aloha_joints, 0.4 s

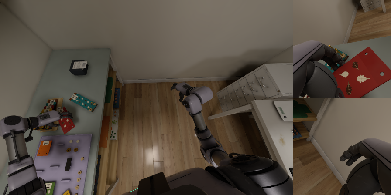R joints -7 17 133 17 -87 5, 410 -300 146, 0 0 -100, 99 15 0, 88, tips 15 -4 125, 25 98 125, 5 99 125, -11 40 66, -27 37 59. L joints 17 47 78 82 -89 -73, 465 490 106, 0 -1 -100, -39 92 -1, 70, tips 15 -4 125, 24 -89 125, 5 -90 125, -12 -42 56, -28 -39 51. Torso joints 557. Base. Head -17 69. Camera 213 -16 784, 34 -11 -93, -29 -96 0
[0.305, 0.827, 1.367, 1.428, -1.558, -1.268, 0.73, 0.015, -0.004, 0.125, 0.024, -0.089, 0.125, 0.005, -0.090, 0.125, -0.012, -0.042, 0.056, -0.028, -0.039, 0.051, -0.123, 0.302, 2.323, 0.305, -1.522, 0.079, 0.91, 0.015, -0.004, 0.125, 0.025, 0.098, 0.125, 0.005, 0.099, 0.125, -0.011, 0.040, 0.066, -0.027, 0.037, 0.059, 0.557, 0.000, 0.000, 0.000, -0.299, 1.201]

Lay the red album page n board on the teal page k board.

[0.488, 0.566, 1.273, 1.065, -1.446, -0.999, 0.58, 0.015, -0.017, 0.124, 0.023, -0.082, 0.126, 0.005, -0.083, 0.125, -0.011, -0.041, 0.057, -0.027, -0.039, 0.052, -0.123, 0.305, 2.323, 0.308, -1.521, 0.082, 0.92, 0.015, -0.004, 0.125, 0.026, 0.098, 0.125, 0.005, 0.099, 0.125, -0.011, 0.040, 0.066, -0.027, 0.037, 0.059, 0.557, 0.000, 0.000, 0.000, -0.296, 1.201]
